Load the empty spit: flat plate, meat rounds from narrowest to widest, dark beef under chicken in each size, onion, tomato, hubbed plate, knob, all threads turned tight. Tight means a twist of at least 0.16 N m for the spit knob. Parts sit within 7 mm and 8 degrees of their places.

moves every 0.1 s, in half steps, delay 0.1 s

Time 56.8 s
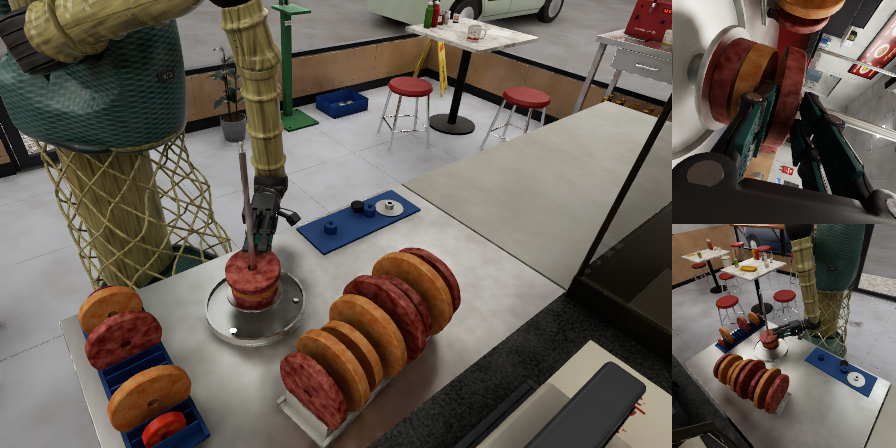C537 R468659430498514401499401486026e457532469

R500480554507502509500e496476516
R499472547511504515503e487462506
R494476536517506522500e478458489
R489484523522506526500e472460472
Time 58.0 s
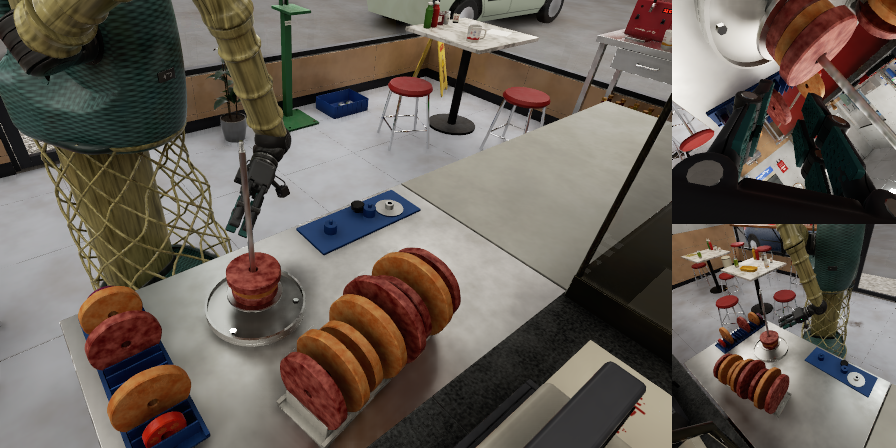C537 R456651441476549416538425445032e440513450

R441494453528502522500e425480417
R436496449528502522500e419482417
R433496446528500522500e414486419
R431498445530500522500e408490421
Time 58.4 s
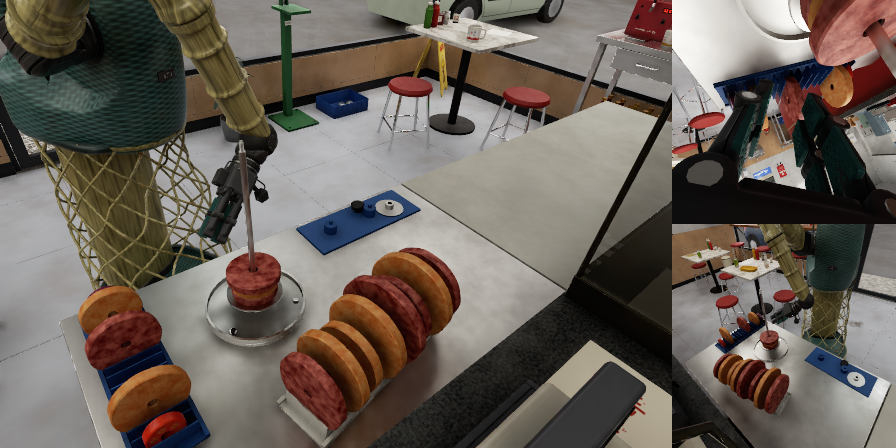C537 R445650433467560427547444432032e424509432

R432498443530500522500e407494425
R434502444529498520500e408500432
R436506445529498520500e413504438
R438512450529496520500e421512443
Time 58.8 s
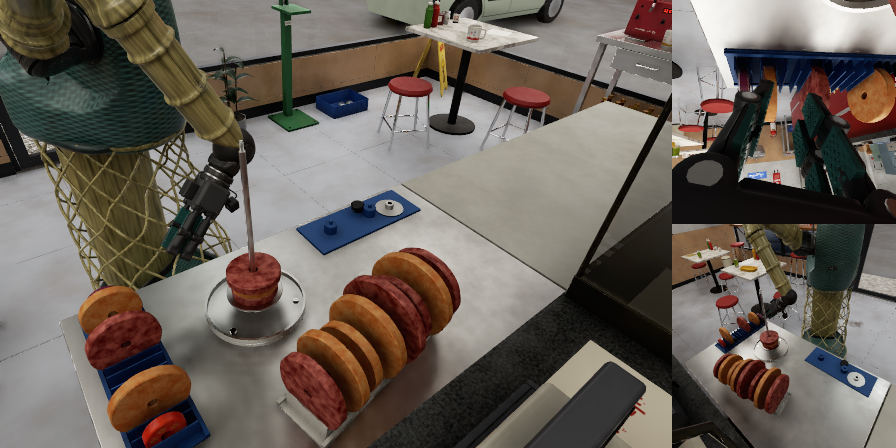C537 R430650420456568442555469423032e403507415

R443516454527496519500e432518450
R453522462521496517500e451522461
R466526472513498510500
R481520484505498504500
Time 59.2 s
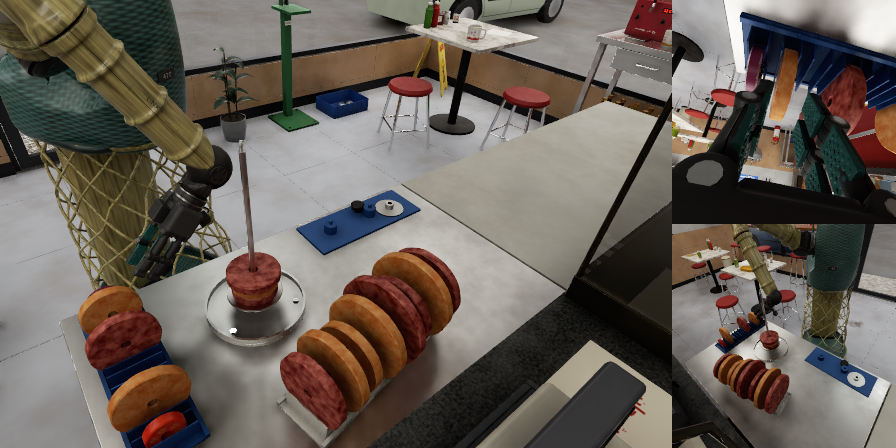C537 R416653409447572456560495420032e388511403

R491508494
hold
hold
hold
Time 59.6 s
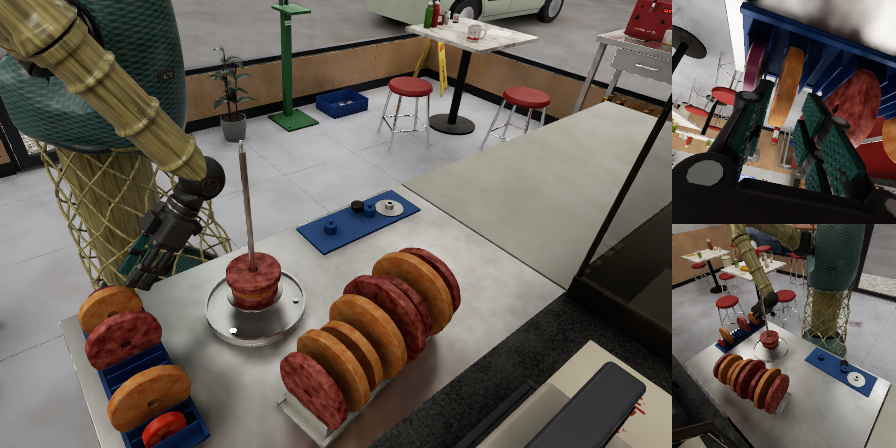C537 R412656406446572458561500421032e386513402

R493512495
R484524487
R475534482e492524482
R470540478e489528479
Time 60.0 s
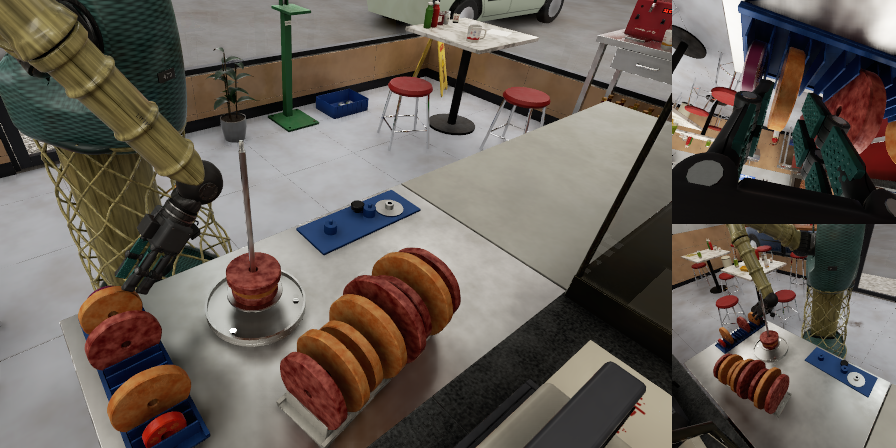C537 R411659404445572458561500421032e386515401

R472536478e492526482
R481526484
R490514494
R496504500
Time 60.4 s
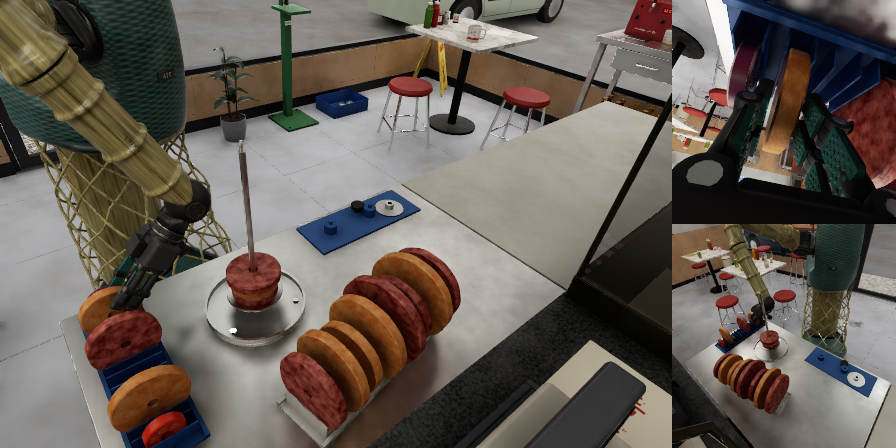C537 R405667399445572458561500421032e385520397

hold
R502498501500500500483
hold
hold
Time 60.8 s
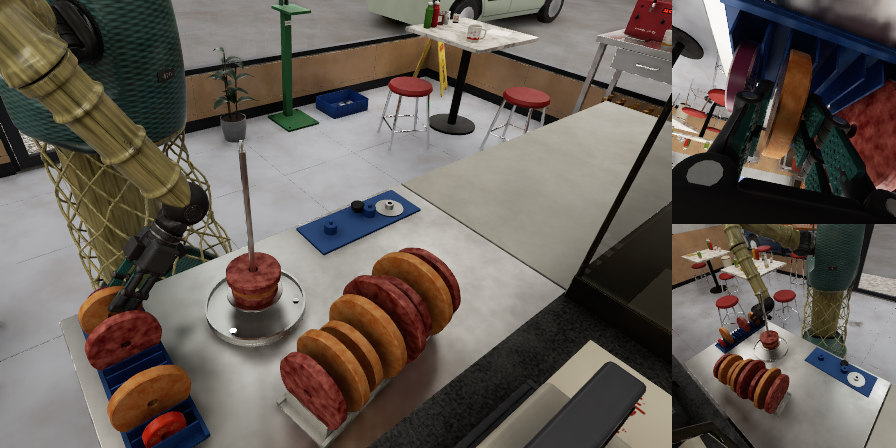C537 R405667399446572458561500421030e385520397

hold
hold
R499500502500500500493
hold
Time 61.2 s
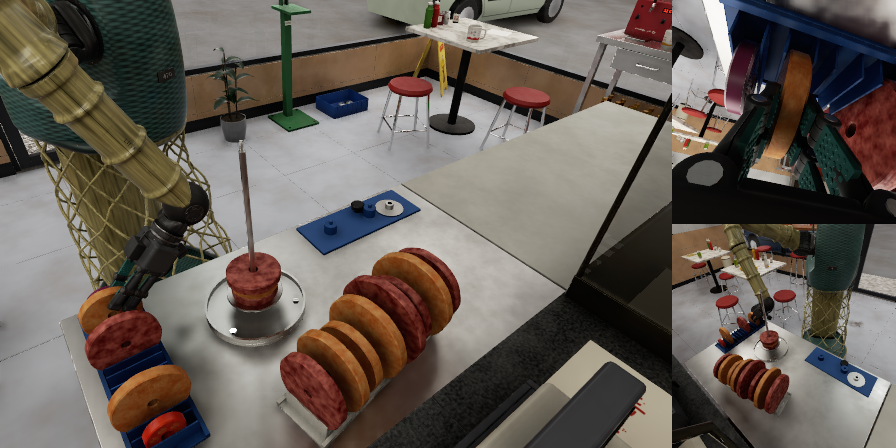C537 R405667399446572458561500421020e385520397

hold
R499480502
R500458500
R504430500497502497500e460448514
